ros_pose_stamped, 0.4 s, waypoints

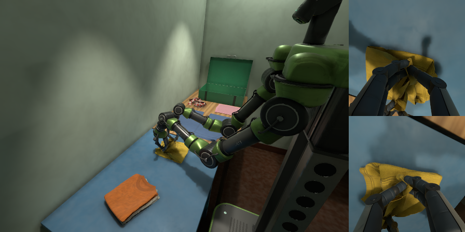R 606 -113 63, -21 1 -98, -91 -36 19, 0, tips 0 -9 143, 12 3 147, -12 3 146. L 625 18 62, -21 0 -98, 98 3 -21, 0, tips 0 8 144, 12 -4 147, -12 -3 147. Base. Camera 210 761 742, 37 -81 -46, -90 -43 2
right_pose: {position: {x: 0.6056, y: -0.1126, z: 0.0627}, orientation: {x: 0.821, y: -0.561, z: -0.091, w: 0.053}}
right_gripper: {position: 0.0000}
right_thumb: {thumb_x: 0.0000, thumb_y: -0.0094, thumb_z: 0.1433}
right_index: {index_x: 0.0115, index_y: 0.0026, index_z: 0.1469}
right_middle: {middle_x: -0.0115, middle_y: 0.0025, middle_z: 0.1458}
left_pose: {position: {x: 0.6253, y: 0.0178, z: 0.0623}, orientation: {x: -0.692, y: -0.714, z: 0.072, w: 0.075}}
left_gripper: {position: 0.0000}
left_thumb: {thumb_x: 0.0000, thumb_y: 0.0081, thumb_z: 0.1444}
left_index: {index_x: 0.0115, index_y: -0.0040, index_z: 0.1466}
left_middle: {middle_x: -0.0115, middle_y: -0.0034, middle_z: 0.1467}
base: {forward: 0.0000, left: 0.0000, turn_left: 0.000}

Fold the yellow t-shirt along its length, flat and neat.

right_pose: {position: {x: 0.6106, y: -0.1127, z: 0.0608}, orientation: {x: 0.821, y: -0.561, z: -0.090, w: 0.053}}
right_thumb: {thumb_x: 0.0000, thumb_y: 0.0143, thumb_z: 0.1295}
right_index: {index_x: 0.0115, index_y: -0.0201, index_z: 0.1336}
right_middle: {middle_x: -0.0115, middle_y: -0.0162, middle_z: 0.1351}
left_pose: {position: {x: 0.6368, y: 0.0209, z: 0.0600}, orientation: {x: -0.692, y: -0.714, z: 0.071, w: 0.075}}
left_thumb: {thumb_x: 0.0000, thumb_y: -0.0181, thumb_z: 0.1287}
left_index: {index_x: 0.0115, index_y: 0.0177, index_z: 0.1340}
left_middle: {middle_x: -0.0115, middle_y: 0.0187, middle_z: 0.1342}
